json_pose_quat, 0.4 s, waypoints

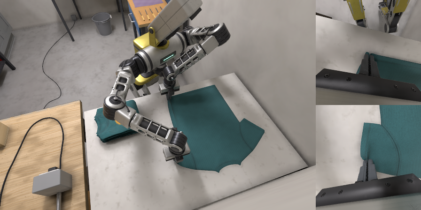R 521 -305 26, 1 1 -100, 38 93 1, 2. L 218 -84 17, 0 0 -100, 37 93 0, 3. Base. Camera 675 -508 856, -45 33 -83, 63 78 -3
{"right": {"position": [0.521, -0.305, 0.026], "rotation": [0.002, 0.192, 0.981, 0.004], "gripper": 0.002}, "left": {"position": [0.218, -0.084, 0.017], "rotation": [0.002, -0.188, -0.982, 0.001], "gripper": 0.003}, "base": [0.000, 0.000, 0.000]}

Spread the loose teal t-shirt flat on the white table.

{"right": {"position": [0.525, -0.294, 0.053], "rotation": [0.001, 0.185, 0.983, 0.002], "gripper": 0.004}, "left": {"position": [0.220, -0.081, 0.027], "rotation": [0.003, -0.184, -0.983, 0.000], "gripper": 0.000}}
